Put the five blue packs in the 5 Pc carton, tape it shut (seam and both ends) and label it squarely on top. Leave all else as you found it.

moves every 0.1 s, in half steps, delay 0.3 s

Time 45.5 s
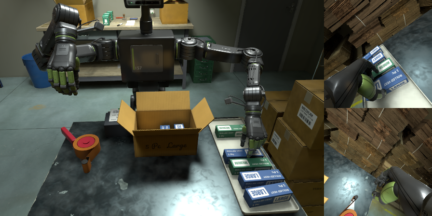C532 R428580409500600501505501400020t515530625i521564625m504564626r488565622l473567609e379577471 L581656420491599494497505600034t515487625i515419625m506456574r490460566l479461560e607594519

L498514506e500496496
L498516502
L500518496
L500520500
L500522506
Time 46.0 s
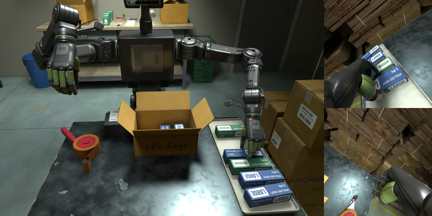C532 R427580409500600501505501400020t515530625i521564625m504564626r488565622l473567609e379577471 L581658420491599493497507600035t515487625i515418625m506456574r490460566l479461560e607594519

Lt501499500i500498501
Li500498501
L500522506508500500500
Li500497501
L498520506t500499499
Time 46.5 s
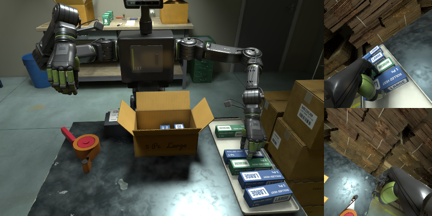C532 R427580409500600501505501400020t515530625i521564625m504564626r488565622l473567609e380577471 L581658419491599491497509600034t515488625i515421625m506456574r490460566l479461560e607594518

L498512506
L500502504t500499500
L500484504
L498468504t500500501
L496460502
L498468504i500501500
L498482504
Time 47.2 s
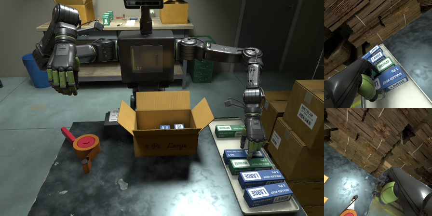C532 R427580409500600501505501400020t515530625i521564625m504564626r488565622l473567609e379577471 L581657419491599494497506600034t515487624i515418626m506456574r490460566l479461560e607594519

L498492502
hold
hold
L498506506
L499516510
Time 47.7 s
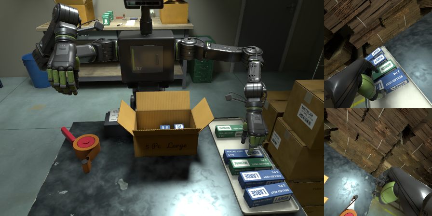C532 R427580409500600501505501400020t515530625i521564625m504564626r488565622l473567609e379577471 L581651420491599495497505600034t515487625i515419626m506456574r490460566l479461560e607592519

L499524512
L499528512
L499522510
L498512506
L498504506
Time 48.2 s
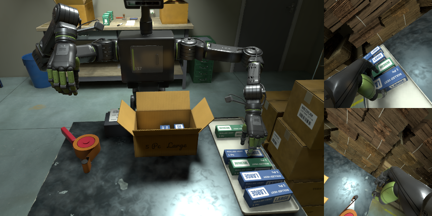C532 R428580409500600501505501400020t515530625i521564625m504564626r488565622l473567609e379577471 L581656421491599495497505600034t515487625i515419626m506456574r490460566l479461560e607594520

L499500510i500501499
L497500516
L497502518
L499502516
L499500512i500503500
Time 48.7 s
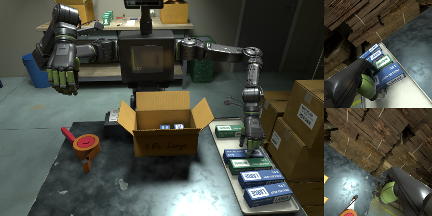C532 R427580409500600501505501400020t515530625i521564625m504564626r488565622l473567609e379577471 L581658423491599494497505600035t515487625i515417626m506456574r490460566l479461560e608594521

L498500508i500504500
Li500505500
hold
Li501506501
hold
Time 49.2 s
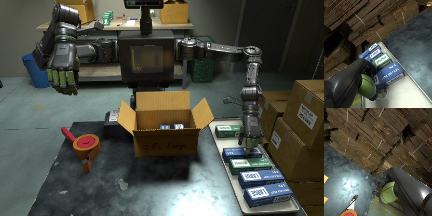C532 R427580409500600501505501400020t515530625i521564625m504564626r488565622l473567609e379577471 L581659426491599494497505600035t515487625i515417625m506456574r490460566l479461560e608594524

L498500508
L499500512
L499500514i501506500
L499496510
L498492502i500505499
L500490492
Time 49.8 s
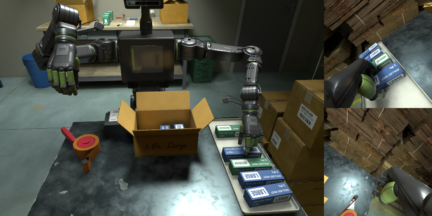C532 R427580409500600501505501400020t515530625i521564625m504564626r488565622l473567609e379577471 L581659427491599494497506600034t515487625i515419626m506456574r490460566l479461560e609594525

L499490486
L497492486i500497500
L498496492i500496500
Li500496500
hold
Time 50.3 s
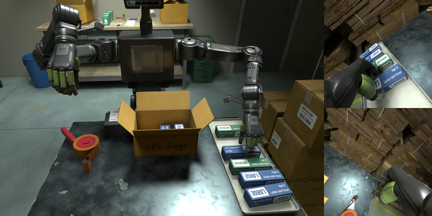C532 R428580409500600501505501400020t515530625i521564625m504564626r488565622l473567609e379577471 L581657426491599495497505600032t515487625i515424625m506456574r490460566l479461560e609594524

hold
L496498502500498498500t500503499i500497500
L496500504500496498500
L494506506500496500500
L494512506500496500500t500501500
L496514504
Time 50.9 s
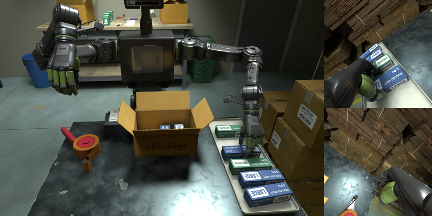C532 R428580409500600501505501400020t515530625i521564625m504564626r488565622l473567609e379577471 L581657425492600495496505600034t515487625i515419625m506456574r490460566l479461560e608594523

L498514502
L498508502
L498502502
hold
hold
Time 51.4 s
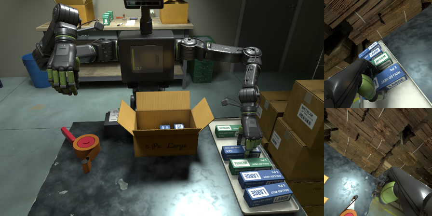C532 R428580409500600501505501400020t515530625i521564625m504564626r488565622l473567609e379577471 L580661426492600495494505600038t515490624i515417625m506456574r490460566l479461560e608595523

L498502502
L498508502t500494500i500506500
hold
hold
Lt500496500i500505500
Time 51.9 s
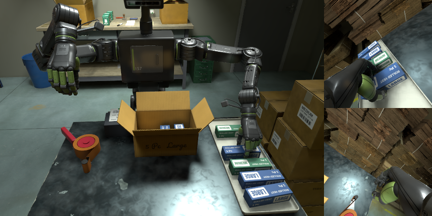C532 R428580409500600501505501400020t515530625i521564625m504564626r488565622l473567609e379577471 L580662426492600495494505600038t515490624i515417625m506456574r490460566l479461560e608595523

Lt500501500i500504500
Lt500502500i500504500
Lt500499500i500501500
Lt500494500i500504500m500500499r500499499l500500499
L498496502t500491499i500506499m500500497r500500497l501500497
L498482502
